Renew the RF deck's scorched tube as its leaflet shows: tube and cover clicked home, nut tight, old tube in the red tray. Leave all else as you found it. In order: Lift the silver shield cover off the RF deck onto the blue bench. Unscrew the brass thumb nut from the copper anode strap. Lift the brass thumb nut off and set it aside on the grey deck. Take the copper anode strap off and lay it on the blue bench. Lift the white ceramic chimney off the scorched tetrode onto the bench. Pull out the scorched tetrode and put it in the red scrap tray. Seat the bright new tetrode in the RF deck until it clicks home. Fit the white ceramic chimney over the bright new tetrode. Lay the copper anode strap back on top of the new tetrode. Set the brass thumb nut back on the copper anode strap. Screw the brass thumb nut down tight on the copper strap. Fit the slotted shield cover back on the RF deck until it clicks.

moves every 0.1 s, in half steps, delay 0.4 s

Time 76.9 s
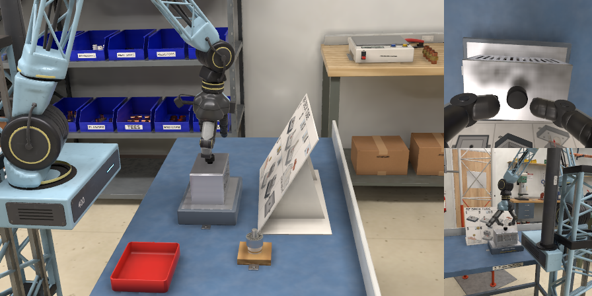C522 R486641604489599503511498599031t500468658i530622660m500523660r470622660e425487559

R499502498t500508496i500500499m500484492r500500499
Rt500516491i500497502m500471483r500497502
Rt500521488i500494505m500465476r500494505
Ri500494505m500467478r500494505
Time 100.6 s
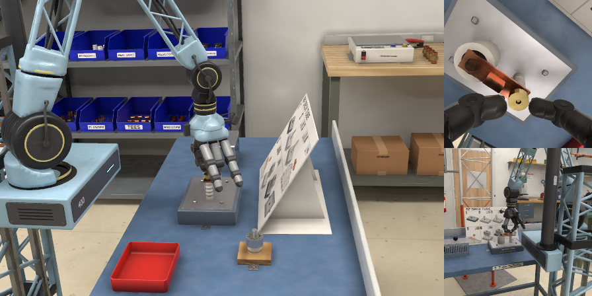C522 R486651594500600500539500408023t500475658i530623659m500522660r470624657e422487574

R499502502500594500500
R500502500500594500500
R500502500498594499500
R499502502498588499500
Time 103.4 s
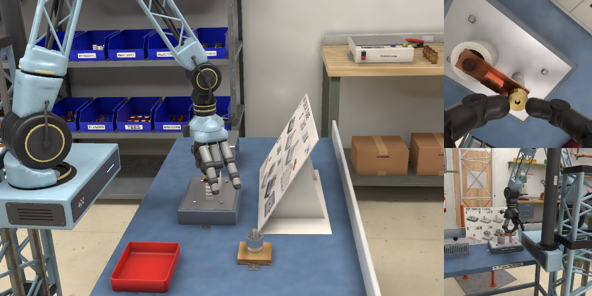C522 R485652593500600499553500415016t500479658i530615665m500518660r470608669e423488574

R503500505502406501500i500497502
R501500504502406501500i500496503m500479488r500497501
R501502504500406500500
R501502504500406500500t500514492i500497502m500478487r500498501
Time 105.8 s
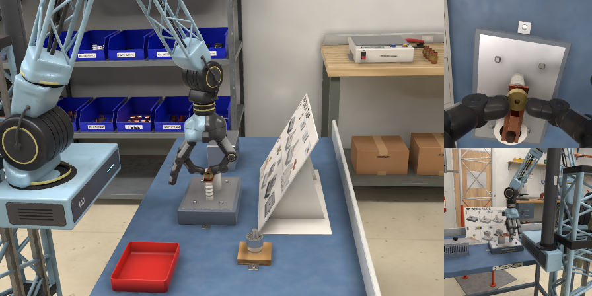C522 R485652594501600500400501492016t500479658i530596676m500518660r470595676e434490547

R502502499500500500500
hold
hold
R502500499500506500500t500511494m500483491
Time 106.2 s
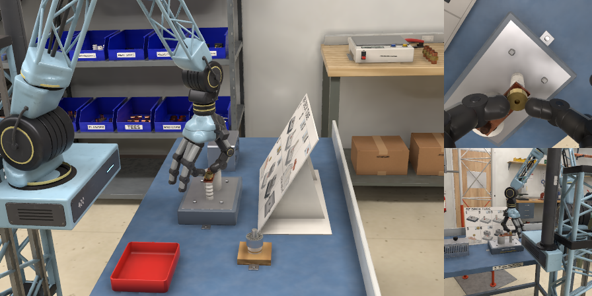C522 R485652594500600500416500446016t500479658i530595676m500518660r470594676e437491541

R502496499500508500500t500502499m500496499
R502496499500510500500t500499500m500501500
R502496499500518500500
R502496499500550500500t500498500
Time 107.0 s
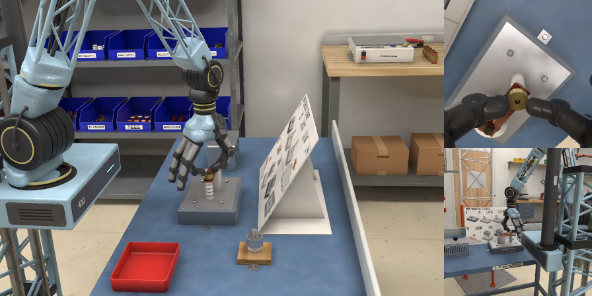C522 R485651594500600500410500457017t500478658i530595676m500519661r470594676e436491542

R500498500500596500500t500499500i500520489r500517491
R500500500500594500500t500501500i500520488r500517490
R500500500498594499500i500516489r500516489
R500500500498594499500i500512491m500499500r500514489
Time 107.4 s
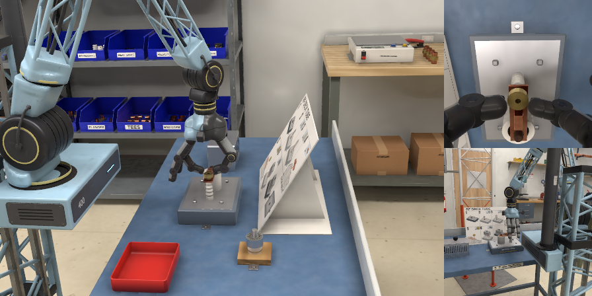C522 R485651594500600500403500526023t500475658i530595676m500522660r470594676e433489548

R500498500500594500500i500509493r500511491
R500500500500594500500
R500500500500592500500r500503497
R500500500500592500500r500502499
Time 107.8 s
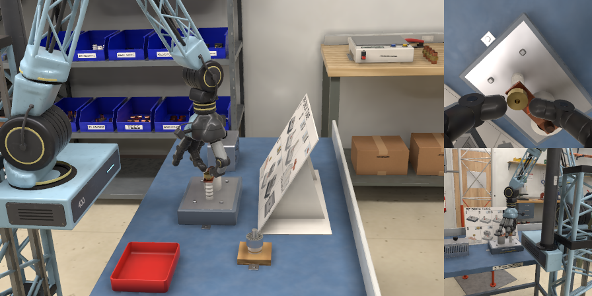C522 R485651594500600500444500583023t500476658i530617663m500522660r470616664e430488554

R501500498500594500500
R501500498500594500500
R502500501500594500500
R500500500500592500500
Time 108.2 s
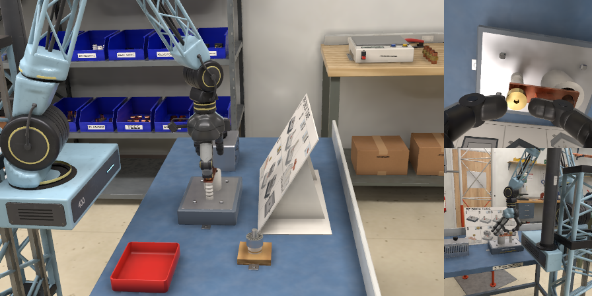C522 R486651594500600500510500599022t500476658i530624657m500522660r470624657e428488558

R500500500500590500500
R500500500500588500500
R500498500500590500500
R501498498498590499500
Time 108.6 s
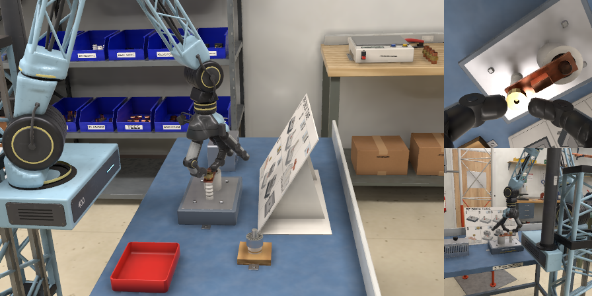C522 R486651594500600500572500569022t500476658i530624657m500522660r470625657e427487562

R499500498498590499500
R500500500500588500500
R500500500500588500500
R498500499500590500500
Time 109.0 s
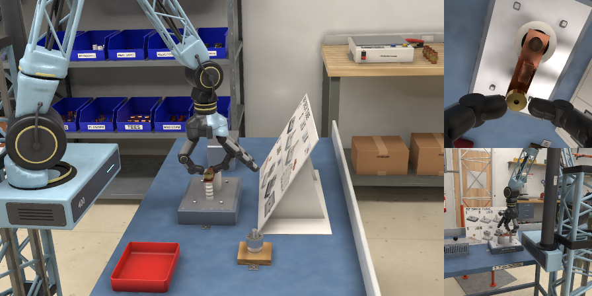C522 R486651594500600500600500500022t500476658i530624657m500522660r470625657e425487566

R498500499500590500500
R500500500500590500500
R500500500498590499500
R498500499498590499500
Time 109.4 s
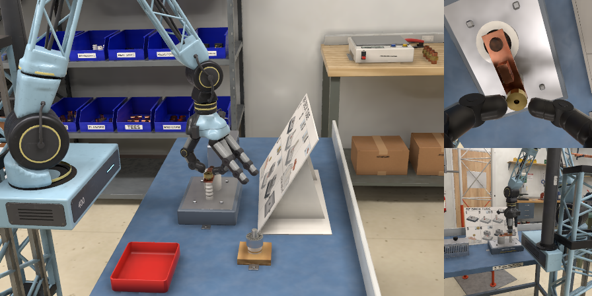C522 R486651594500600500583500445022t500476658i530624657m500522660r470625657e424487569

R498500499500592500500e489500526
R500500500500594500500
R500500500498594499500
R500500500498594499500
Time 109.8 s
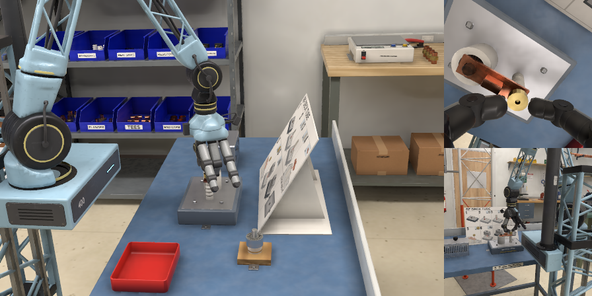C522 R486651594500600500530500405022t500476658i530624657m500522660r470625657e422487572

R498502499500592500500
R499504502500592500500
R500504500500594500500
R500502500498590499500
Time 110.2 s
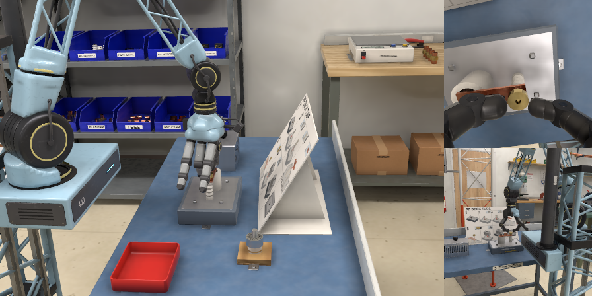C522 R486651593500600500461500408022t500476658i530624657m500522660r470625657e420488578

R500500500498558499500
R500500500500522500500
hold
hold
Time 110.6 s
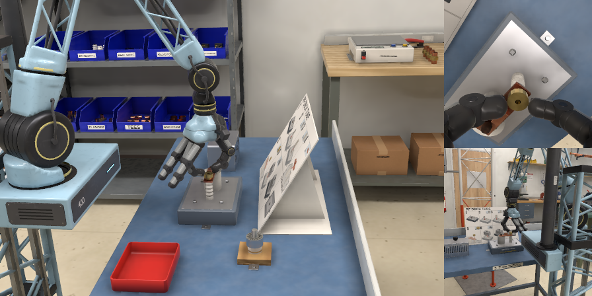C522 R485652594500600500411500454022t500476658i530624657m500522660r470625657e419488583

R499502502500496500500t500501500m500499500
R500502500500492500500t500505500m500495500
R501502498500490500500e498502506
R501500498500484500500m500495500
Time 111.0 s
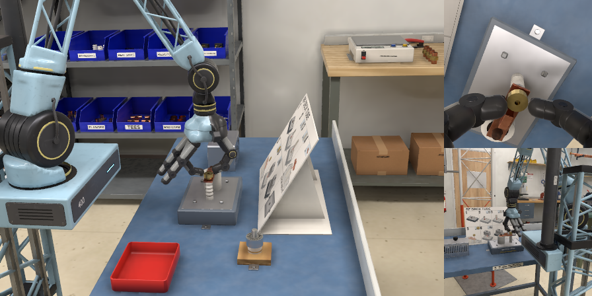C522 R485652594500600500404500471022t500476658i530624657m500522660r470625657e418489585

R500500500500454500500t500502499m500495498
R500500500500424500500t500509495i500497503m500485492r500496503
R501502498500408500500t500506496i500495504m500489494r500494505
R501502498500406500500i500494505m500490495
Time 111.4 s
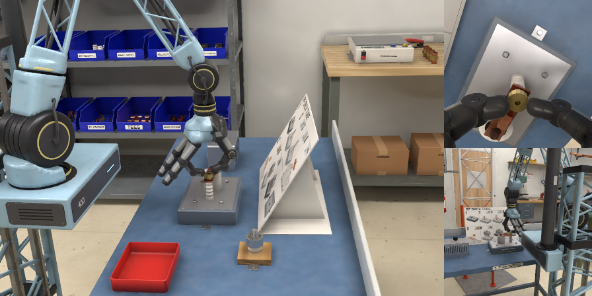C522 R485652594500600500406500466018t500478658i530624657m500519660r470625657e418489585

R502500499500406500500t500506496m500489495r500493506
R502500501502406501500t500507496i500494504r500493505
R502500501502406501500i500495504m500488494r500495504
R502500501500406500500t500508496i500494504m500487494r500499501
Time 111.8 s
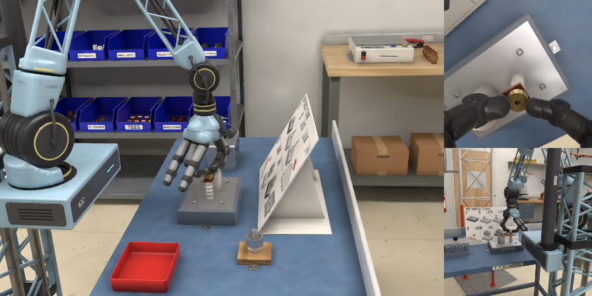C522 R485652594500600500439500421016t500479658i530620661m500519660r470620661e419489582

R502500501500406500500i500494504m500486494r500497502
R502500501502406501500t500509495i500496503m500486493r500498501
R502500501502406501500i500496502m500485492r500499500
R502500501500408500500t500510495i500497502m500484492r500498501
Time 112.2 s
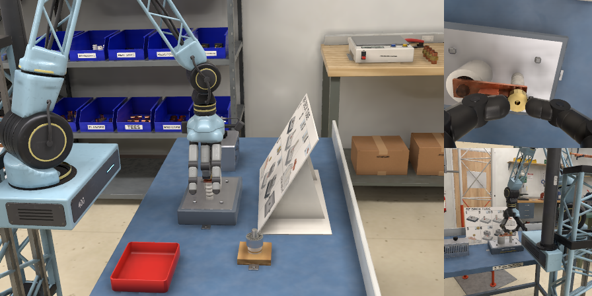C522 R485652593500600500504500400016t500479658i530615665m500518660r470614666e421488577

R501500502500408500500t500510494r500495503
R501500502502406501500t500511494i500498501m500483491r500494504
R501500502502406501500
R501500502500406500500t500512493i500497501m500481490r500496502
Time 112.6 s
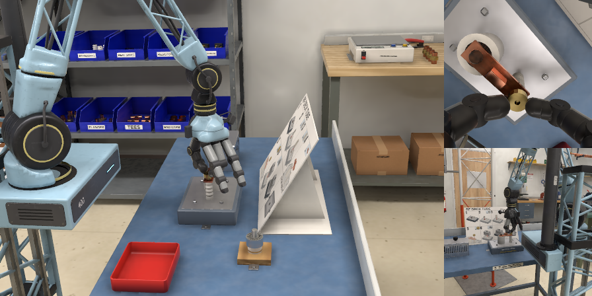C522 R486652593500600500568500426016t500479658i530609669m500518660r470612667e423488573

R501500502500406500500
R501500502502408501500i500498502m500480489r500497501
R501500502502408501500
R499502502500406500500t500514492i500497502m500479488r500498501
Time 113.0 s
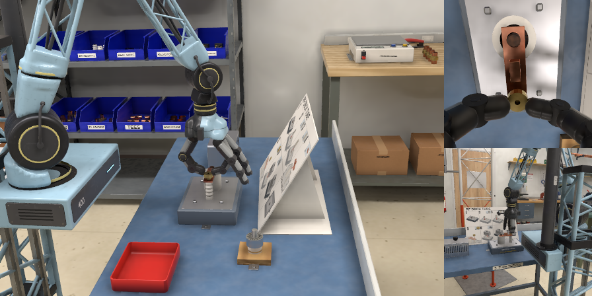C522 R486652593500600500599500487016t500479658i530606670m500518660r470607670e425487569

R499502502500406500500
R499502502500406500500t500515491m500478487r500498502
R499502502500408500500i500498501m500477487r500497502
R499502502500408500500
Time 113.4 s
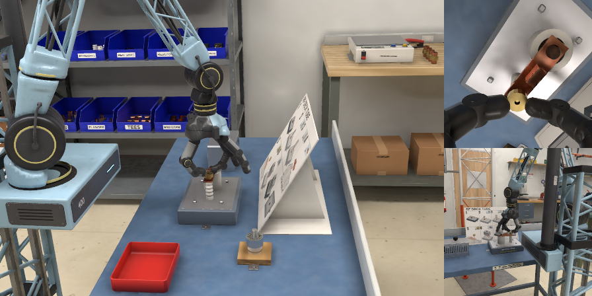C522 R486652594500600500584500554016t500479658i530605672m500518660r470603672e426487565

R499500502499406502500t500516490i500497501m500476485r500497501
R498502501501406502500
R498502499502406501500t500517489i500497501m500475484r500497501
R498502499500406500500
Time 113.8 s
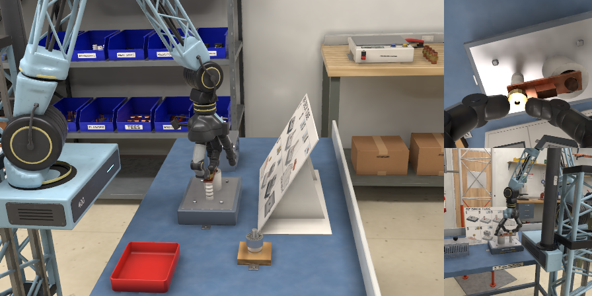C522 R486652594501600500530500595016t500479658i530601673m500518660r470601673e428488561

R498502499500408500500t500518489i500498501m500473483r500498501
R498502499499408502500
R498502499499404502500i500497501r500498501
R500502500500402500500
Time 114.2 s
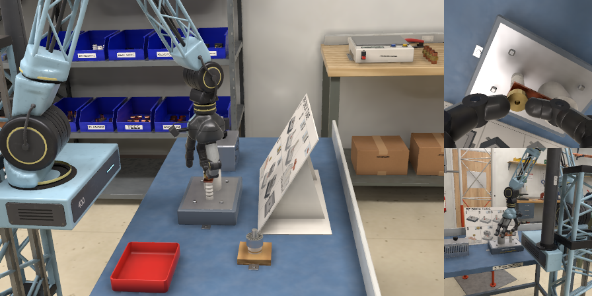C522 R486652594500600500461500592016t500479658i530598674m500518660r470598674e430488556

R501502498502402501500
R501502498499402502500
R501502498499404502500
R501502498500404500500
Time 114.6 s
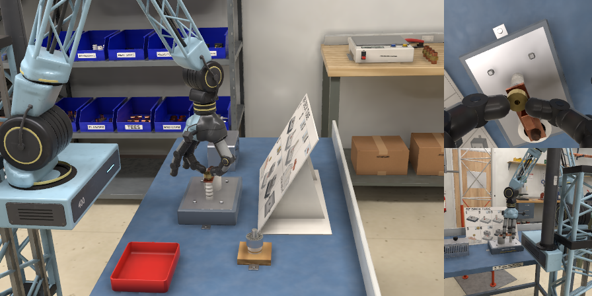C522 R485652594500600500410500544016t500479658i530595675m500518660r470596675e432489551

R501502498502424501500
R501502498500462500500
hold
hold
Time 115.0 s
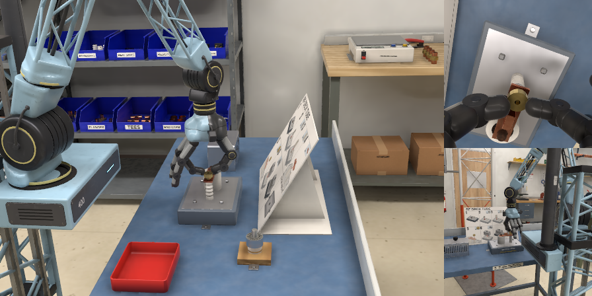C522 R485652594500600500404500474016t500479658i530594676m500518660r470595676e435490544

R501500498500506500500t500513492m500479488
R501496498500508500500t500505498m500492497
R502496499500510500500t500499500m500500501
R502494499500518500500m500501500
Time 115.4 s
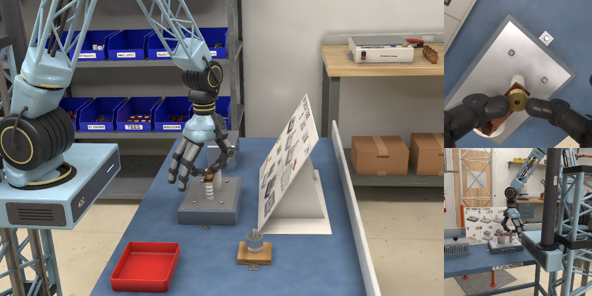C522 R485652594500600500414500449016t500479658i530594676m500518660r470595676e437491540

R500496500500550500500t500498500
R499498502500582500500t500498500m500501499
R499500502500596500500t500496500i500504498m500503499r500504498
R500500500500598500500
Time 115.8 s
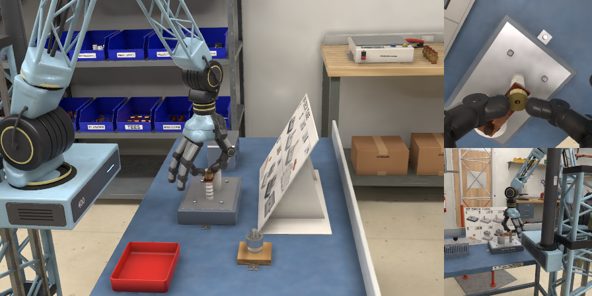C522 R485651594500600500411500454016t500479659i530594676m500518661r470595676e436491541

R500500500500596500500t500498500i500510496r500509495
R500500500500594500500i500514493r500517491
R500500500500594500500i500519488r500519489
R500500500500592500500t500501500i500516489r500517488
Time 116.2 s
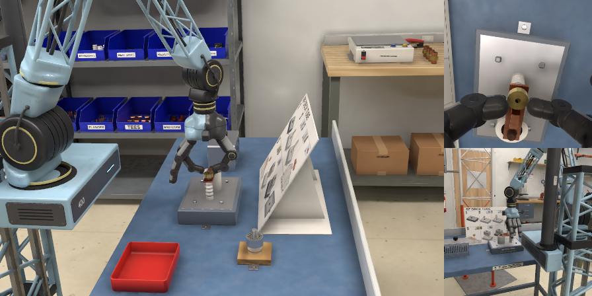C522 R485651594500600500401500511021t500476658i530596675m500521660r470597675e434489546

R500498500500592500500i500513490r500509492
R500498500500594500500i500508494r500505496
R500500500500594500500i500505496r500508493
R502500501499592502500i500503497
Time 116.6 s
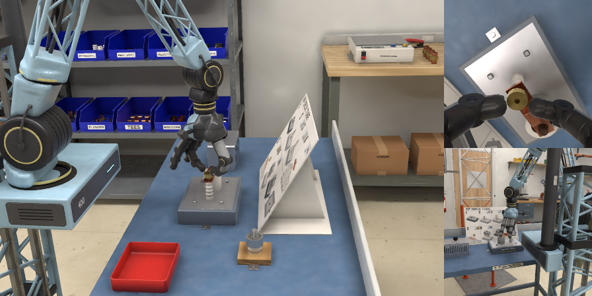C522 R485651594500600500432500573024t500475658i530612666m500522660r470616665e431488552

R500500500499592502500r500505496
R501500498498592499500i500501499
R501500498498592499500
R500500500500592500500i500501500
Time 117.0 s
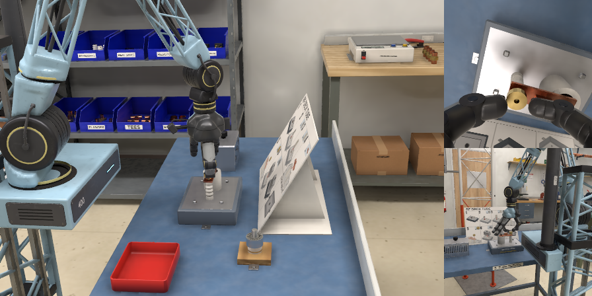C522 R486651594500600500495500600023t500476658i530623658m500522660r470622660e429488556

R500500500500592500500
R498500499500594500500
R500500500500594500500
R501500498498592499500
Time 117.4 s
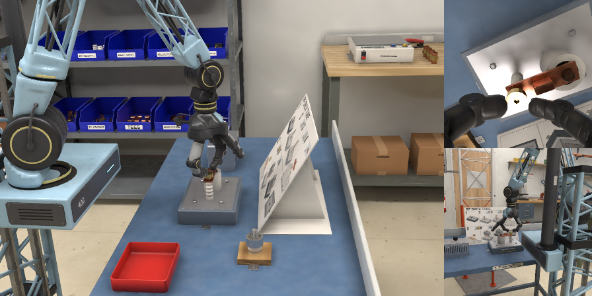C522 R486651594500600500560500580023t500476658i530625657m500522660r470625657e427487561

R500498500498592499500
R500498500500592500500
R501500498501592498500e490498522
R501500498500592500500
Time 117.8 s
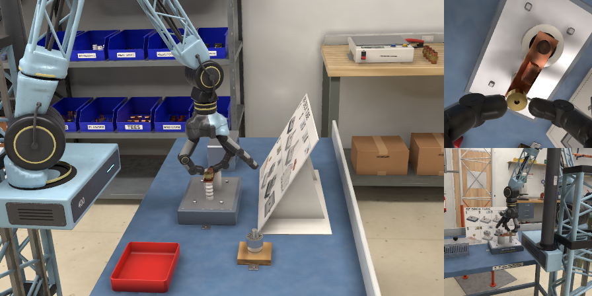C522 R486651594500600500598500522023t500476658i530625657m500522660r470625657e426487564

R498500501500592500500
R498500499498594499500
R498500499498594499500
R500500500500592500500
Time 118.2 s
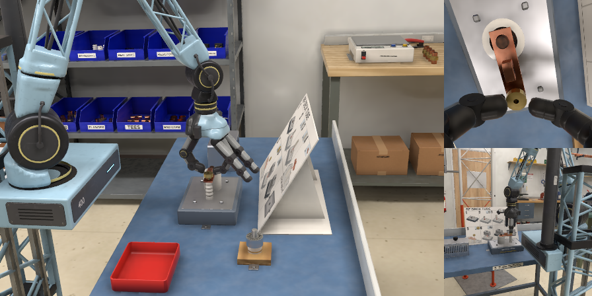C522 R486651593500600500589500455023t500476658i530625657m500522660r470625657e424487568

R500500500500592500500
R500500500498592499500
R498500499498592499500
R500500500500594500500
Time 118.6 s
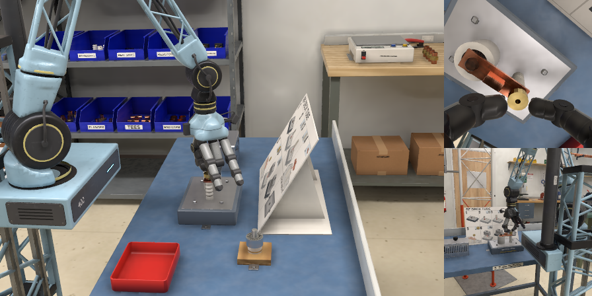C522 R486651594500600500539500408023t500476658i530625657m500522660r470625657e422487572

R500502500500594500500
R499502502500592500500
R498502501498592499500
R498502499498592499500
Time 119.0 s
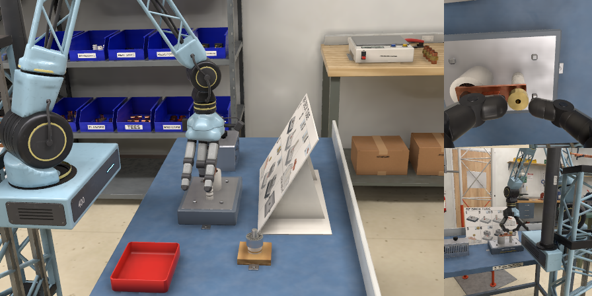C522 R485651594500600500471500404023t500476658i530625657m500522660r470625657e421487576

R500502500500574500500
R502502501500538500500
R501500498500510500500
hold
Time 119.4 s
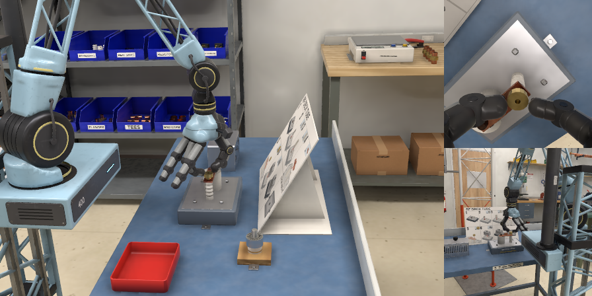C522 R485651594500600500416500446023t500476658i530625657m500522660r470625657e419488581

hold
R500502500500496500500t500503500m500497500
R500504500500494500500t500505500m500495500e497504512
R500502500500492500500m500495500e496504515
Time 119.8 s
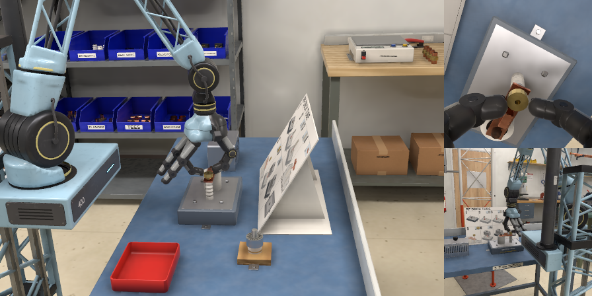C522 R485651594500600500405500469023t500476658i530625657m500522660r470625657e418488584

R500500500500482500500t500501500m500499500e498502508
R500500500500452500500t500502498i500498501m500495497r500498502
R500502500500422500500i500497502r500496503
R501500498500408500500t500503498i500497502m500494498
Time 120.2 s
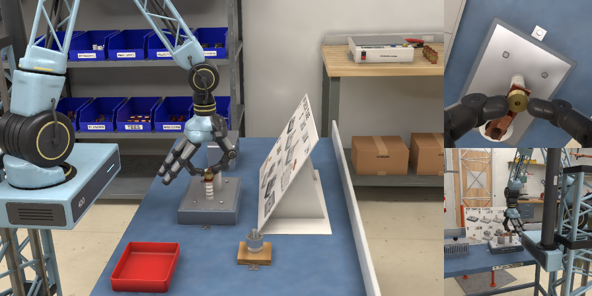C522 R485652594500600500406500466018t500478658i530625657m500520660r470625657e418489584

R501500498500404500500i500496504m500495498r500497502
R502500499500406500500r500497503
R502500499502408501500i500495504m500494498r500496503
R502500501502408501500t500504498i500499501m500493497r500495504
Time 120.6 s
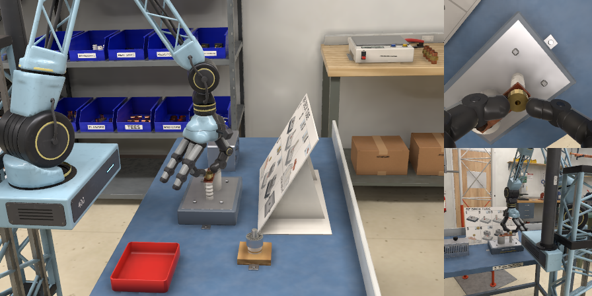C522 R485652594500600500428500431017t500479658i530622659m500519660r470622659e419489583

R502500501500408500500r500498502
R502500501500410500500t500505497i500498501m500492496r500497502
R502500501502410501500i500499501m500491496
R502500501502408501500t500506497m500490496r500499501
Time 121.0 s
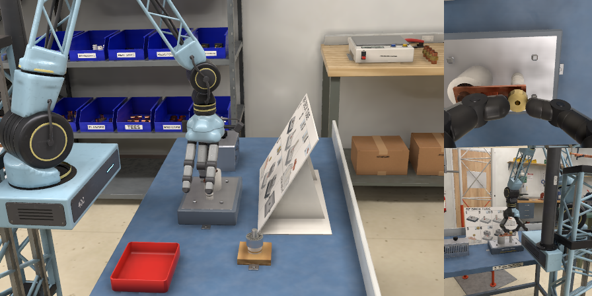C522 R485652593500600500489500401017t500479658i530618663m500519660r470618663e421488578

R502500501500408500500i500497502r500498501
R501500502500410500500t500507496i500499501m500489495r500497502
R501500502502410501500t500508496m500488494r500499501
R501500502502408501500i500498501m500487494r500497502
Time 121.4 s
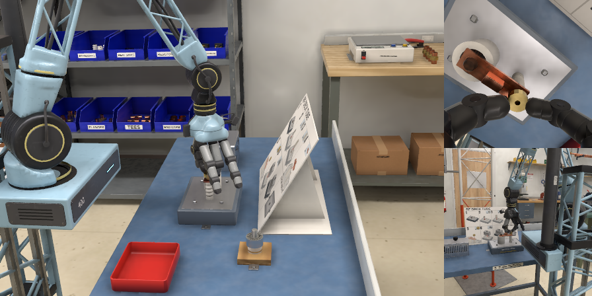C522 R485652593500600500555500416017t500479658i530618663m500519660r470614666e422487574

R501500502500408500500t500509495i500499501m500486493
R501498502500410500500r500500499
R499498502500410500500t500510495i500497502m500485493r500499500
R499496502502408501500i500499501m500484492r500497502
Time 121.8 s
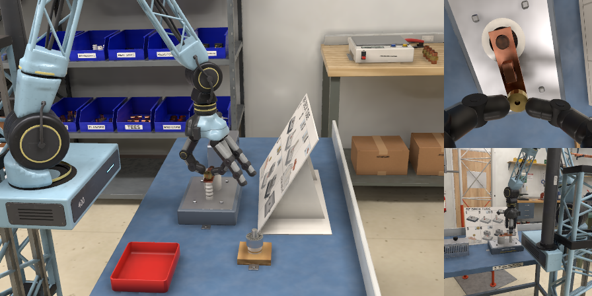C522 R486652593500600500595500470016t500479658i530617664m500518660r470614666e424487570

R500496500502426501500t500511494
R500498500500462500500i500502498m500483491r500496503
hold
Rt500513493m500482490r500497501
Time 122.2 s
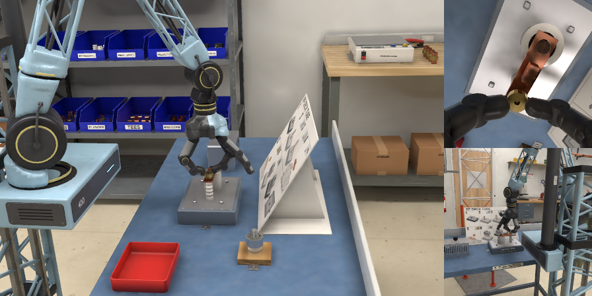C522 R486651594500600500593500537016t500479658i530613667m500518660r470611667e425487566

hold
R500492500t500514492i500504497m500481489r500497501
R500480500
R501472498500506500500i500504497m500479488r500498501
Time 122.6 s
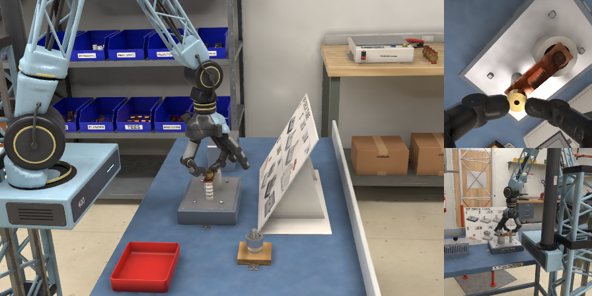C522 R486651594500600500580500559016t500478659i530610669m500518660r470607671e426487564

R501474490500518500500t500515491r500498502
R500484484500528500500i500503498m500478487r500497502
R499494479500534500500
R500504477500538500500t500516490i500503498m500477486r500497501
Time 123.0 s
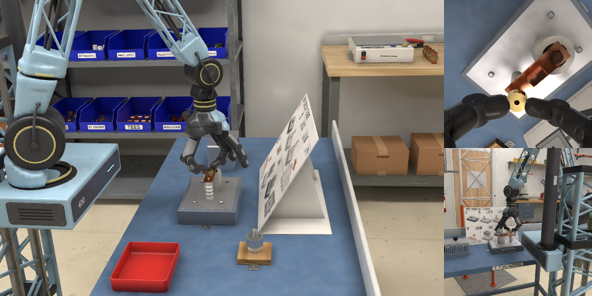C522 R486648594500600500581500559016t500479659i530608670m500518660r470603672e424487563

R502516476500538500500
R502526476499538502500t500517489i500500499m500475485r500498501
R500536477500536500500
R500546477498536499500t500518489m500474484r500497501
